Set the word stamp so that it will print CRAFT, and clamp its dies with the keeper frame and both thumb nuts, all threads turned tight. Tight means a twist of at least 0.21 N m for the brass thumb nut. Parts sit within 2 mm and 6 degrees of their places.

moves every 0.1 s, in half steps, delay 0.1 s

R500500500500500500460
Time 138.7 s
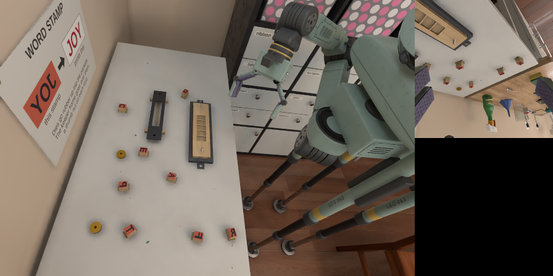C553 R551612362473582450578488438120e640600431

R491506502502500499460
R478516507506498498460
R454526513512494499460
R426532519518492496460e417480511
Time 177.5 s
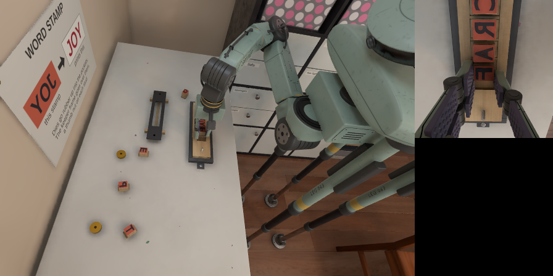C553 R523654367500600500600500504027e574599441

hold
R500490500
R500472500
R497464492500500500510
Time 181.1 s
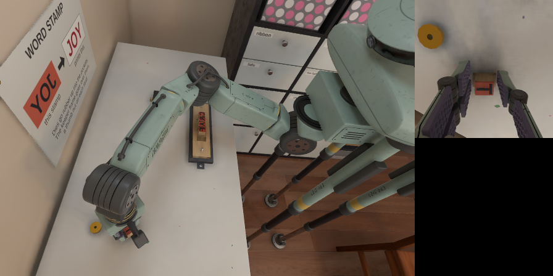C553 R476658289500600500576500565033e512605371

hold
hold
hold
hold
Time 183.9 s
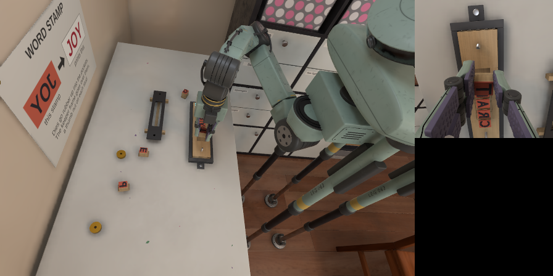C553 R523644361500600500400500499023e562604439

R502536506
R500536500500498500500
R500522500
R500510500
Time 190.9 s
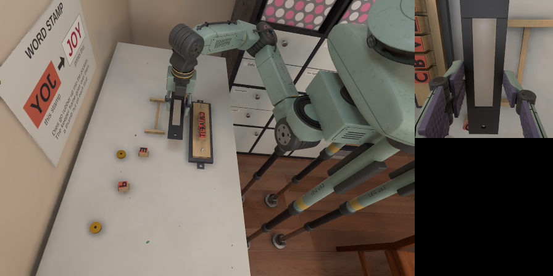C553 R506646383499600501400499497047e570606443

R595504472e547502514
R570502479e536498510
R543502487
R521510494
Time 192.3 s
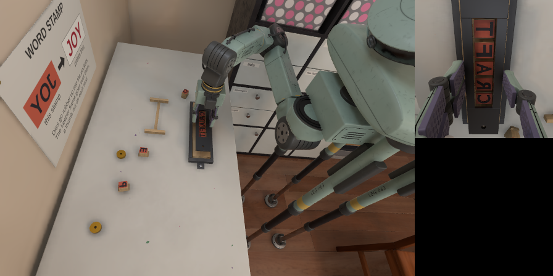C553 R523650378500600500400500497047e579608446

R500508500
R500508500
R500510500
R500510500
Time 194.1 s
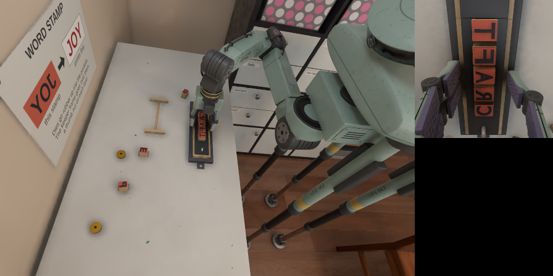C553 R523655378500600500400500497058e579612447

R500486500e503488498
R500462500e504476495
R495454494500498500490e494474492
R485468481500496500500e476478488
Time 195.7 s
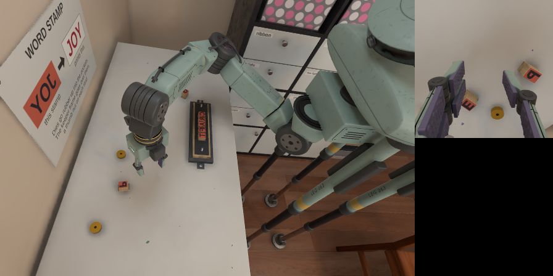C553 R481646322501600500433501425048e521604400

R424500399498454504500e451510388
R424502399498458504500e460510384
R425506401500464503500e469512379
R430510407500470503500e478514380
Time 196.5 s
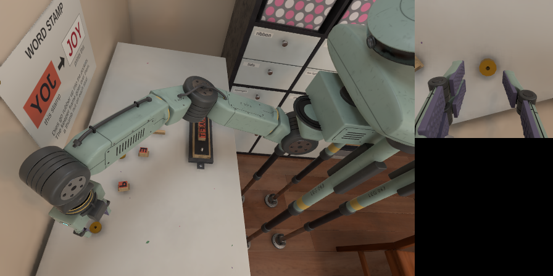C553 R456651289501600500470500405048e511608359

hold
R500500503500500500500
hold
hold
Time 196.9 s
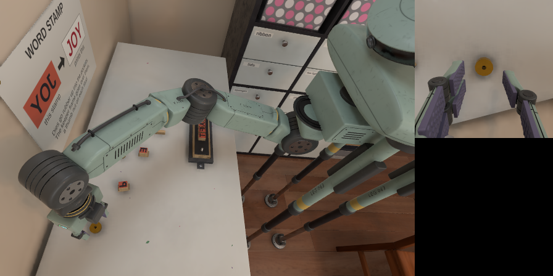C553 R456652288500600500470500405048e510610358

R500514500
R502528499500500500494
R502534499
R500530500500500500490
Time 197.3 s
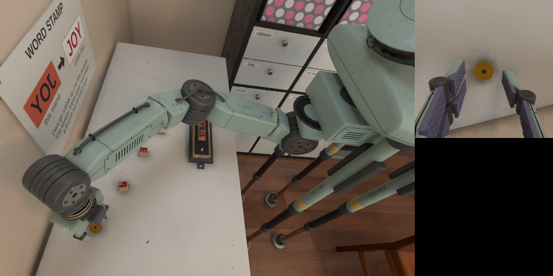C553 R456657288500600500470500405042e510612359

R501522502
R500514500
R500506500
R500502500
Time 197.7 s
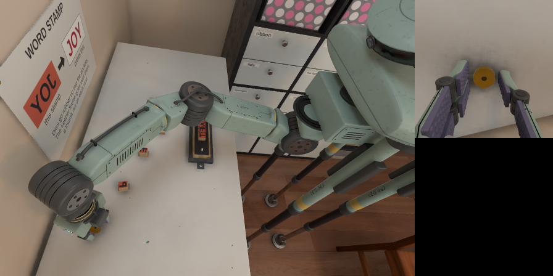C553 R456660288500600500470500405037e509614360

R500500500500500500478
hold
hold
hold
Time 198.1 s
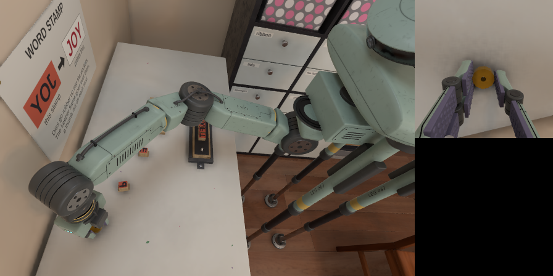C553 R456660288500600500470500405026e509614360

hold
hold
hold
hold
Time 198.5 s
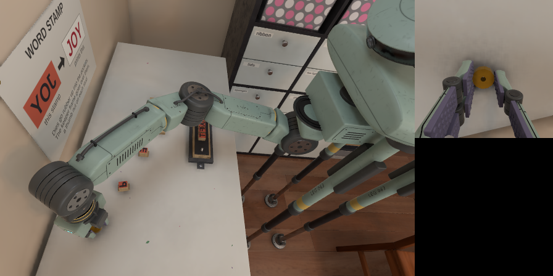C553 R456660288500600500470500405025e509614360

hold
hold
R500470500
R501444502e509466493
R511438511500496500500
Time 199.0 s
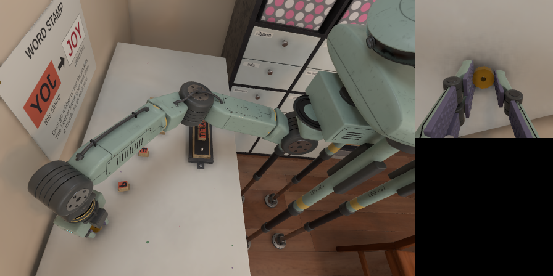C553 R456656288500600500470500405025e510611359

R524448522500492500500
R545464541500486500500
R564478559500480500500
R577490572500472497500e517494606
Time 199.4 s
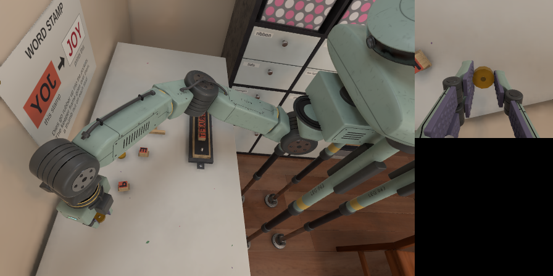C553 R463646295499600500477500403025e512607371

R584498579500464497500e522500610
R587500582500458497500e527506606
R587502582502454496500e532512599
R587502582502450496500e545494597
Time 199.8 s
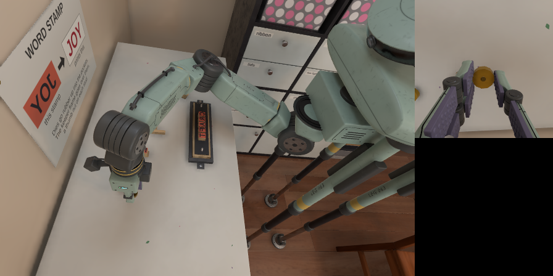C553 R481645311499600499505499400025e518607394

R590502582503448498500e554488595
R590498582502450499500e556498591
R585500580502452496500e565490586
R587502582502454496500e571494584
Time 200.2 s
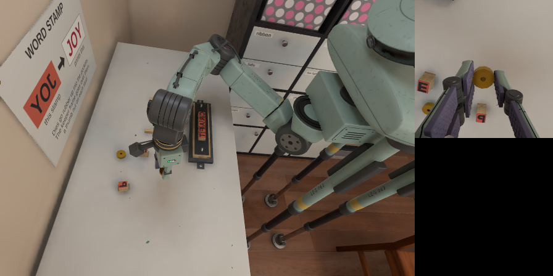C553 R497645327498600500536500407025e526606410

R587502579500460497500e567516580
R583502577500468497500e575514576
R571504569502476496500e578498564
R552506548502482496500e559498543
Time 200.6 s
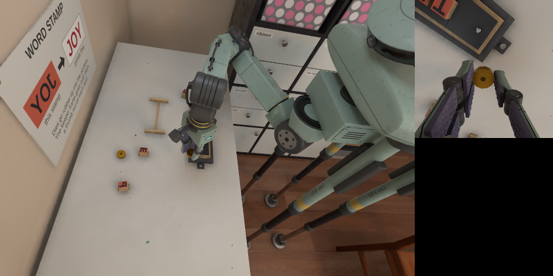C553 R517646346499600500563500423025e546606431

R533506530500488497500
R514512515
R504518505
R500514500
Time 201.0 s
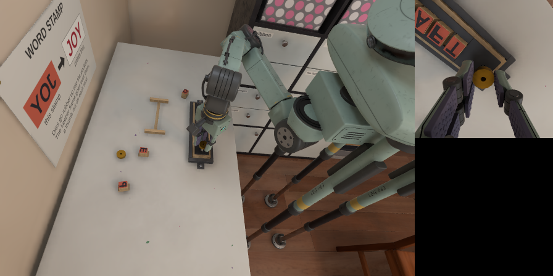C553 R524648351500600500569500427025e551609435

hold
hold
R500500500
R500502500
R499504498
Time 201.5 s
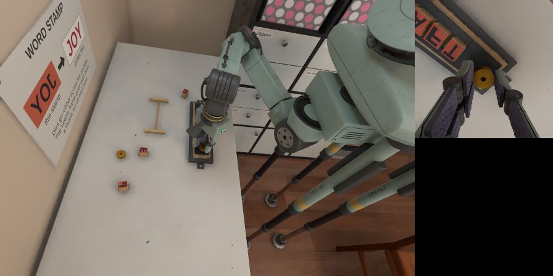C553 R523649351500600500569500427025e551609435

R499506498
R500508500
R500508500
R500510500
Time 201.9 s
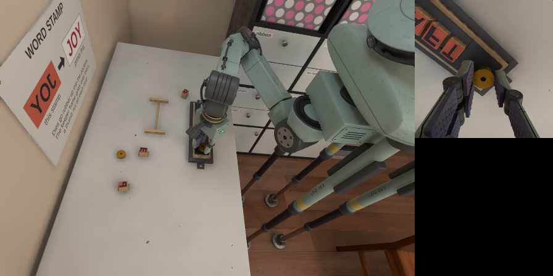C553 R523651351500600500569500427025e551610435

R500510500
R500510500
R500506500
hold
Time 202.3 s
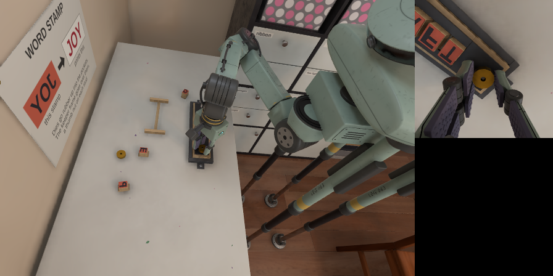C553 R523652351500600500569500427025e550611435

R500506500
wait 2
R500504500500532500500e513478500
R500504500500568500500
R499502498500594500500e532444498
R499502498500606500500
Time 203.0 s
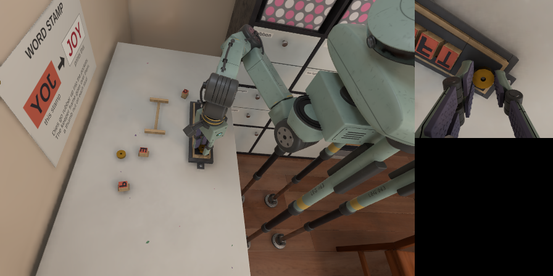C553 R523652351500600500550500413025e553607435

R499502498500614500500e518466496
R499502498500612500500e504490499
R500502500500612500500e502496499
R500502500500612500500e500500500
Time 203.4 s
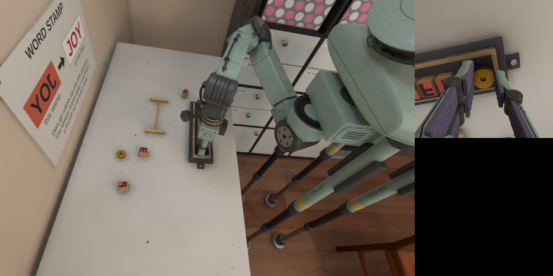C553 R523652351500600500472500404025e557599434

R500502500501612502500e496506501
R499502498501610502500e500498500
R499502498498612501500e504494499
R498502501498614501500e501502502
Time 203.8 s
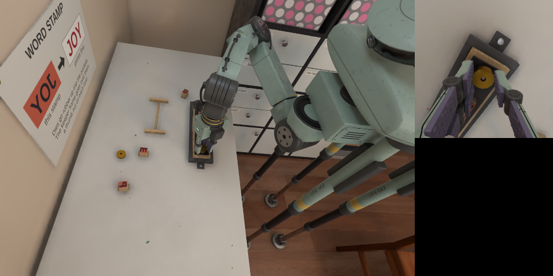C553 R523652351500600500406500466025e557599434

R498502501498612501500e497510502
R498502501498612501500e498508501
R498502501498612501500e502502499
R498502501500614503500e502498499
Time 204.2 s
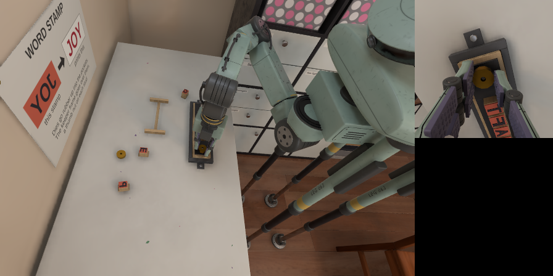C553 R523652351500600500412500547025e557600435

R498502501501612502500e502496499
R498502501500612500500e500500500
R500502500501614502500e497506502
R500502500501610502500e503496500
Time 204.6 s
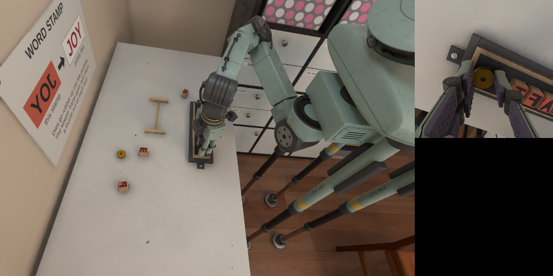C553 R523652351501600500476500597025e557600435

R500502500501612502500e504492499
R500502500500612500500e500500500
R500502500500614500500e497506502
R500502500501610502500e501498502
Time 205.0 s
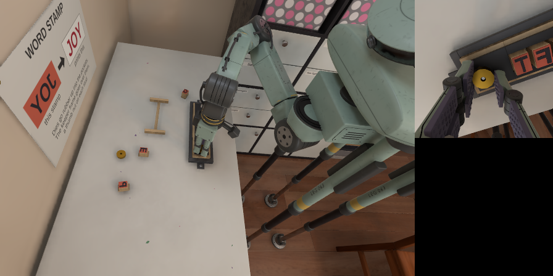C553 R523652351501600500554500584025e557599434

R500502500501600502500e498502501
R500502500500574500510e501500502
R500502500500516500509
R500502500500454500500
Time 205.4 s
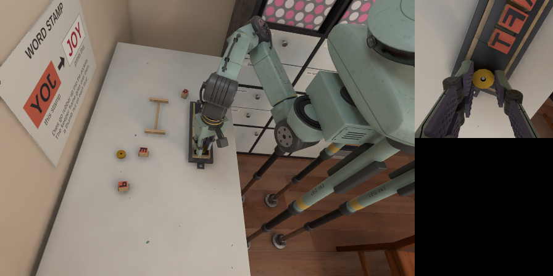C553 R523652351501600500593499536025e557600434

R500502500500412500500
R500502500500394500500e470556503
R500502500500386500500e484528499
R500500500500388500500e502498499
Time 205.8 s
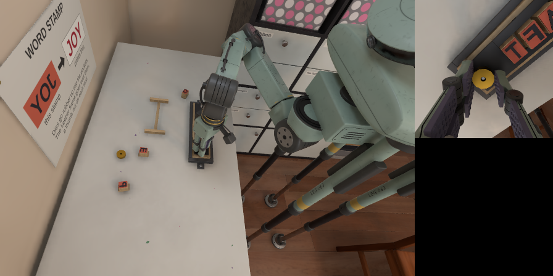C553 R523653351500600500552500585030e552609435

R500498500500388500500e500500500
R498500501500388500500e499502498
R497502500502386499500e500496500
R500500500502388499500e496502498
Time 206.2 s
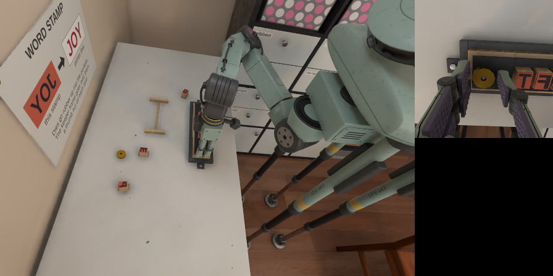C553 R523653351500600500472500596034e552609435

R500498500500388500500e499502498
R499500498500388500500e506490501
R499500498500388500500e500498500
R500500500500386500500e497506500
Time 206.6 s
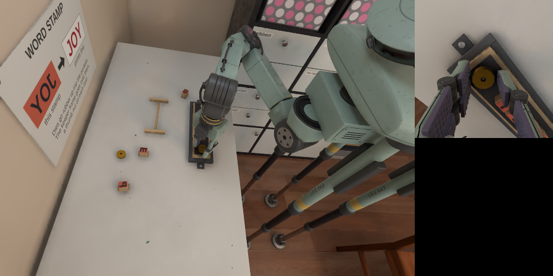C553 R523653351500600500415500553034e552608435

R500500500500388500500e497506500
R500500500500388500500e499502498
R502500499500390500500e499500498
R500502500500388500500e502496499
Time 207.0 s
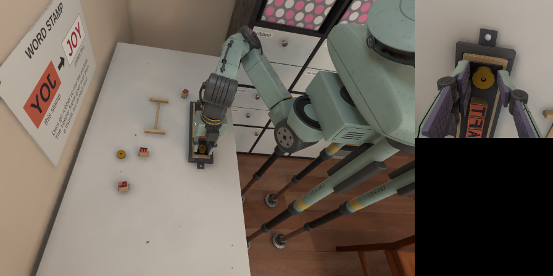C553 R523652351500600500407500463034e551609435

R500500500500386500500e500500500
R500500500500388500500e499500498
R502500499500388500500e500496497
R500500500501388502500e502496499
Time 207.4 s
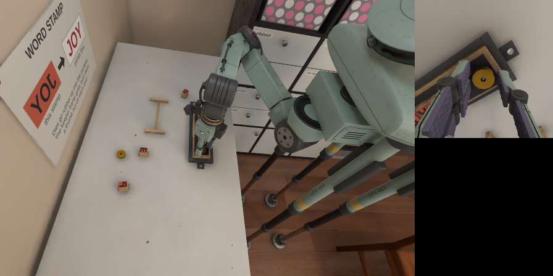C553 R523652351500600500455500410034e551609435

R500500500500388500500e500500500
R500500500502388499500e498500501
R500500500502400499500e497502500
R500500500500424500478
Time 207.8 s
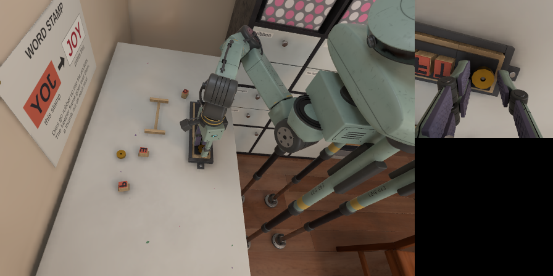C553 R523653351500600500545500411034e551609435

R500500500500486500500e501500502
R500500500500550500500
R501500502500588500500e530448499
R500500500498606501500
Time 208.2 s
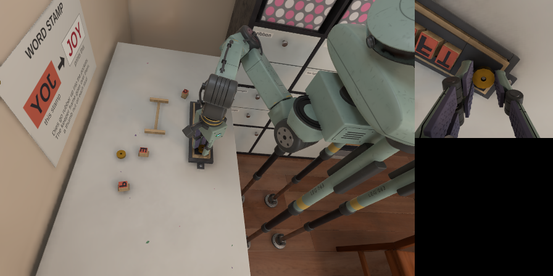C553 R523653351500600500550500413026e552608435

R500500500500612500500e522464498
R500500500500614500500e513478497
R500500500500614500500e507488499
R500500500500612500500e498502501
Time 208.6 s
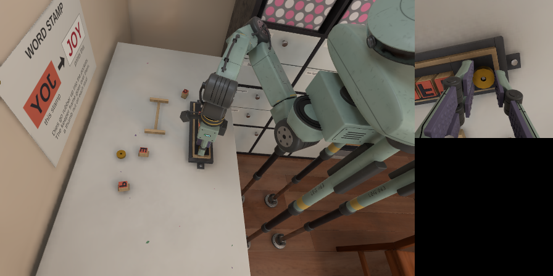C553 R523653351500600500462500408025e557599434

R500500500500612500500e494510502
R499500498500612503500e502496499
R499500498500612503500e503496500
R499500498498610501500e500502500
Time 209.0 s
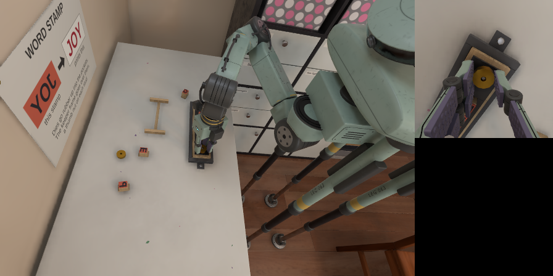C553 R523653351500600500406500467025e557599434

R499500498498612501500e500502500
R499500498498614501500e500502500
R499500498498614501500e501502502
R499500498500610503500e503498500
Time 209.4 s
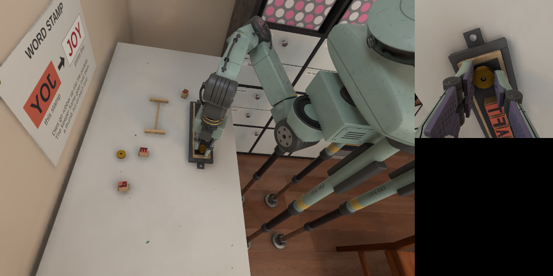C553 R523653352501600500412500547025e557600435

R499500498500612503500e503498500
R499500498500612503500e498504501
R497500500500614503500e502496499
R497500500501612502500e502494499
